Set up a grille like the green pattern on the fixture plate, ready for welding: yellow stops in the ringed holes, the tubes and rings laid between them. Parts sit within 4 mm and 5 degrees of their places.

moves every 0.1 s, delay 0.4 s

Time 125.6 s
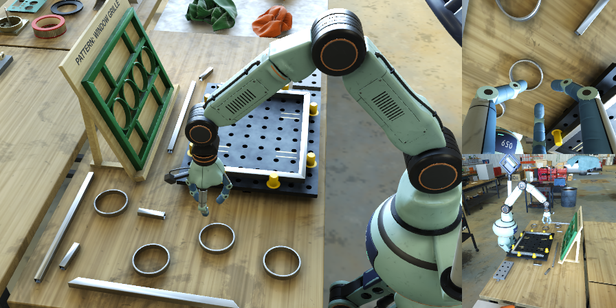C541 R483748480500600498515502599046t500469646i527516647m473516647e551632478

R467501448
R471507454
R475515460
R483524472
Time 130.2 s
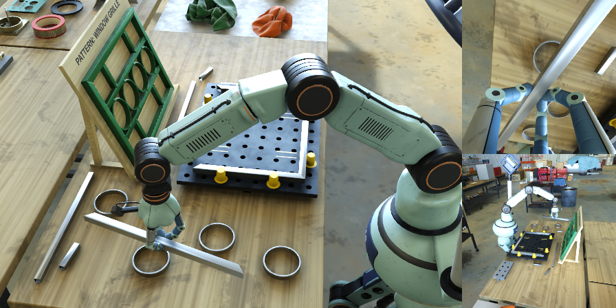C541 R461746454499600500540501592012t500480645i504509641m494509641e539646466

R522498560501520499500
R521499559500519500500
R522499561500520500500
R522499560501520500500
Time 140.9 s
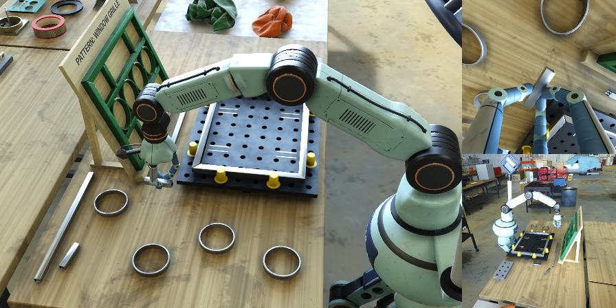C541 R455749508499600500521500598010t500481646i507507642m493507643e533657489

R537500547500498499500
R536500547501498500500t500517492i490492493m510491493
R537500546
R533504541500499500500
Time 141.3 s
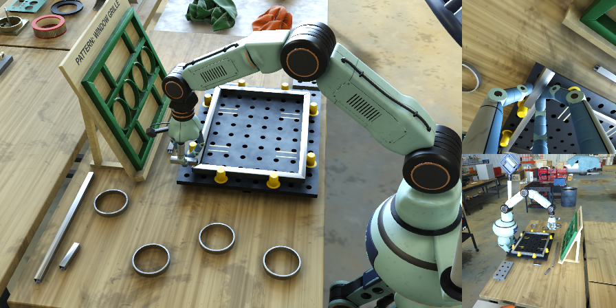C541 R473748531500600499517501598010t500481646i508507643m493507643e544646500

R527511534500498499500
R518515523
R508515511
R502512503
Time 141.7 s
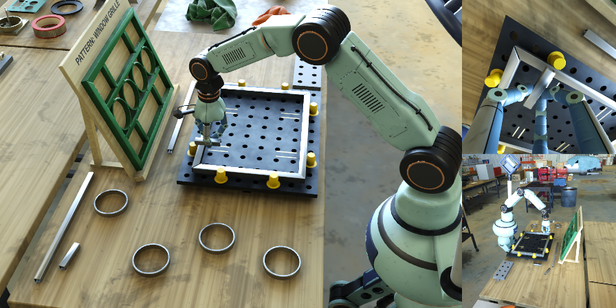C541 R487748548499600500516500599010t500481646i506508643m494508643e550643507

R500506499
hold
hold
hold
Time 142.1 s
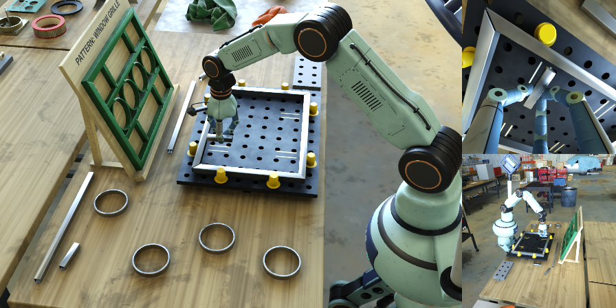C541 R493754557500600500514500599010t500481646i506508643m494508643e551644513

R500500500499500501500
R500501500498500502500
R500502501498500503500
R500504500498500503500
R500504500498500502500
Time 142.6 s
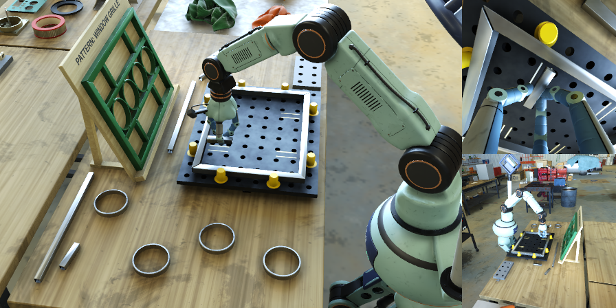C541 R493755557500600499514501599010t500481646i506508643m494508643e551645513

R500505500
R500505500
R500506500
R500506500
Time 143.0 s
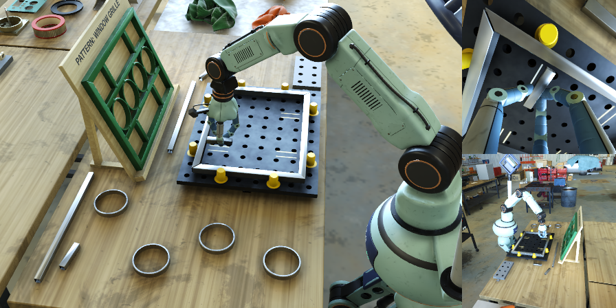C541 R493757556496600497514504599010t500481646i506508643m494508643e552645514

R500506500
R500505500
R499505500
R498504500
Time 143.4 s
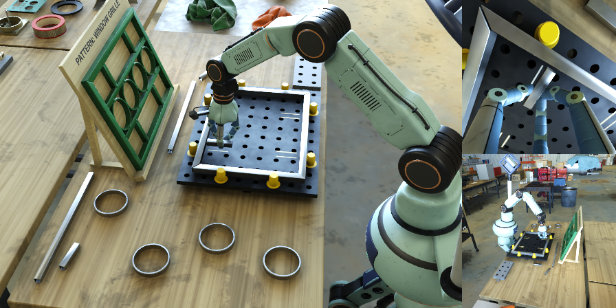C541 R493759557496600496514504599010t500481646i506508643m494508643e551647515

R496502501
R497501501
R499501500
hold
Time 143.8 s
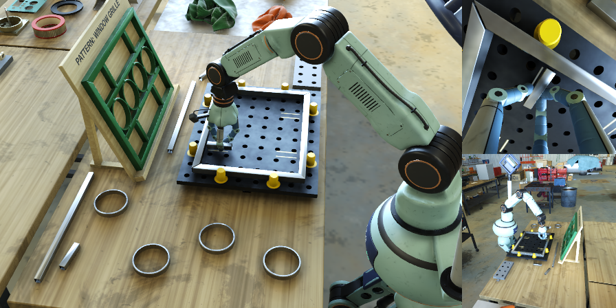C541 R493761556496600496514504599010t500481646i506508643m494508643e550648515

hold
Rt500508497i496495497m505495497
Rt500501500i499500500m501500500
Rt500498500i502501500m498501500
Rt500496499i504502500m496502500
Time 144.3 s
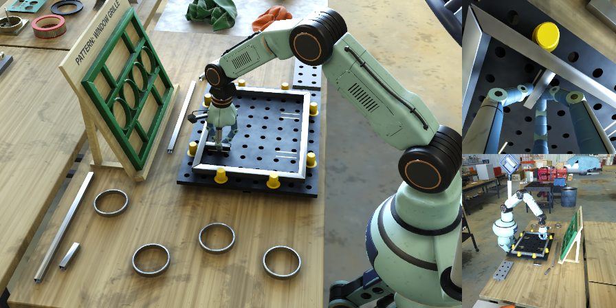C541 R492762557496600496514504599010t500481646i506508643m494508643e550649515

Rt500494499i509503501m491503501
Rt500494500i512504503m488504503
Rt500498500i510503503m490503503
Ri507501502m493501502
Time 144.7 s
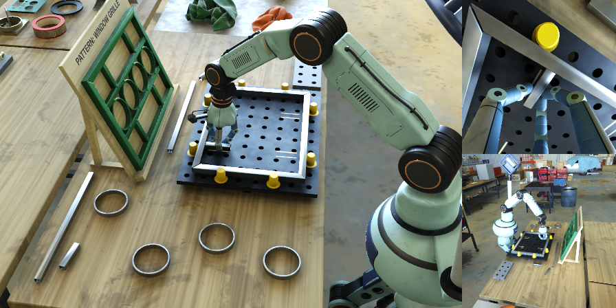C541 R492762557496600496514504599015t500479647i508510643m492509643e550649515

R500496500t500501500i504500501
R500489500
R500479502500499500500
R500469505500496500500
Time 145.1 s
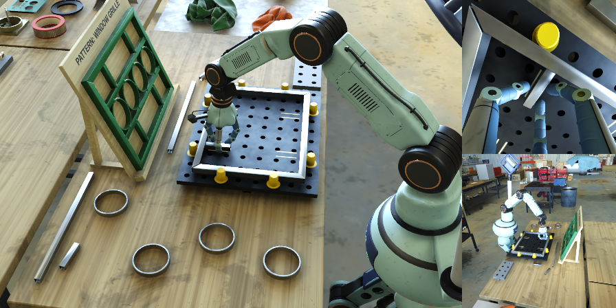C541 R492762557496600496514504599032t500474646i519513646m481513646e550649515

R501469511501490500500m499500500
R503480519501482500500
R504491524501477500500
R504497528501473500500
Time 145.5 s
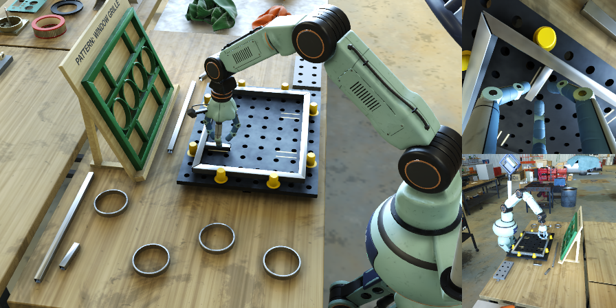C541 R492755557496600496512504599033t500475646i521512646m479512646e551646515

R504498530502472500500
R504499530502472500500
R504498529502472500500
R504499530502471500500
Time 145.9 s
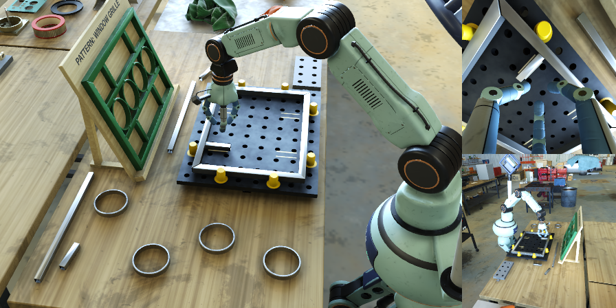C541 R493747567497600497479502598033t500475646i521512646m479512646e553646518

R504499530501471500500
R504498529501472499500
R504498528502473499500
R504499527502475500500
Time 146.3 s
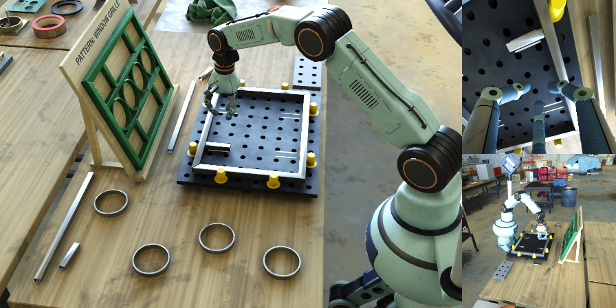C541 R495747580498600498440500580033t500475646i521512646m479512646e554652525

R503499523501479500500
R502499518500483500500
R502500513501487500500
R501500508501491500500
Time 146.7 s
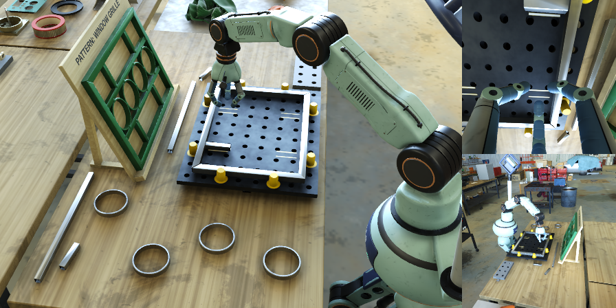C541 R497746593499600500413499550033t500475646i521512646m479512646e554660531

R500499504
R500500502500499500500
hold
hold
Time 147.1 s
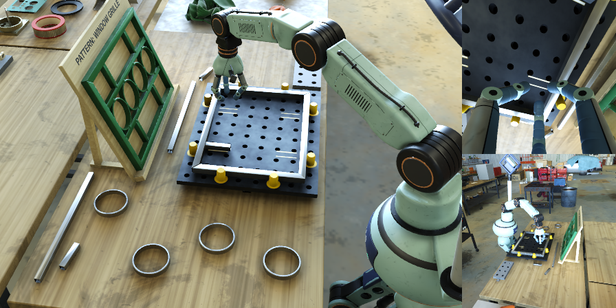C541 R497746599499600500405499532033t500475646i521512646m479512646e554665535

hold
B500501500
B498504500
B496509500
B494514500
B493519500
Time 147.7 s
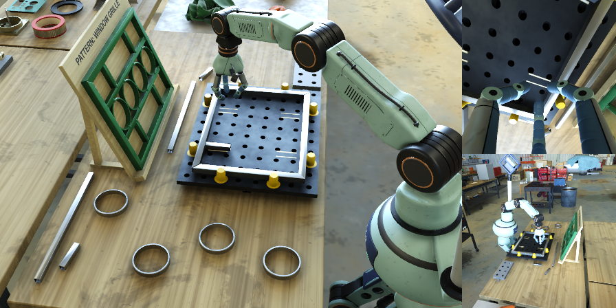C541 R497746600499600500405499530033t500475646i521512646m479512646e554666535

B491523500
B489527500
B488530500
B487532501
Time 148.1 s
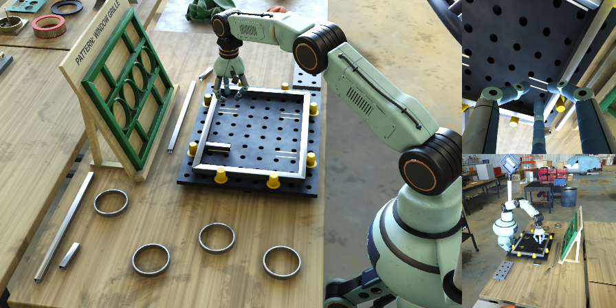C541 R499746595499600500405499530033t500475646i521512646m479512646e555666529

B486535501
B486536500
B486537500
B485537500
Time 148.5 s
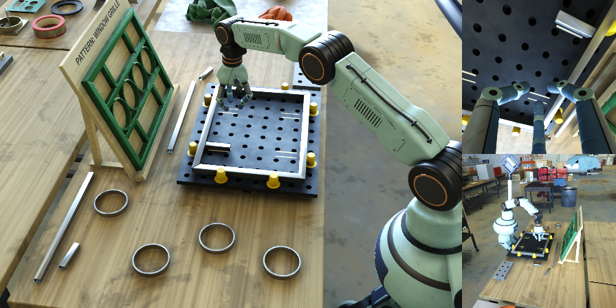C541 R502746582499600500405499530033t500475646i521512646m479512646e558666516

B485536500
B486535500
B486534500
B488531501
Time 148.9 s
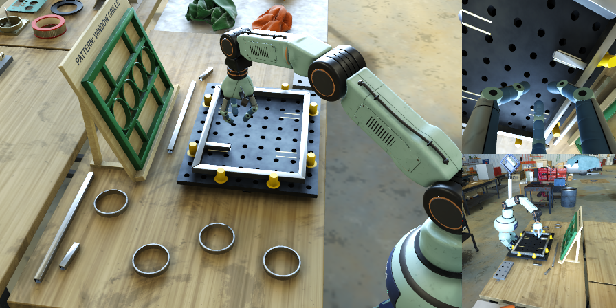C541 R505746567499600500405499530033t500475646i521512646m479512646e561666503

B489528501
B490525500
B491521500
B493516500
